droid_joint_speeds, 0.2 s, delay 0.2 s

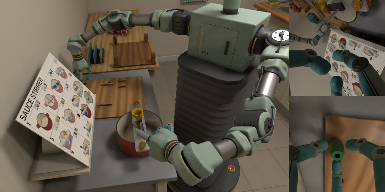R joints 86 75 -121 50 -87 74 17, 370 -715 49, 0 0 -100, -37 93 0, 35, tips 0 -26 146, 22 12 146, -22 13 147. L joints 67 13 -32 49 145 -126 -47, 587 32 256, -28 -84 -47, 39 35 -85, 10, tips 0 0 147, 16 -10 108, -16 -10 108. Torso joints 402. Base. Camera 926 350 788, -57 -54 -62, -67 74 -3

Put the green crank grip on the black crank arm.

[0.00, 0.00, 0.00, 0.00, 0.00, 0.00, 0.00, 0.82, 0.000, 0.010, 0.000, -0.005, -0.003, 0.000, 0.005, -0.005, 0.000, 0.00, 0.00, 0.00, 0.00, 0.00, 0.00, 0.00, 0.93, 0.000, 0.000, 0.000, 0.000, 0.000, 0.000, 0.000, 0.000, 0.000, 0.000, 0.000, 0.000, 0.00]
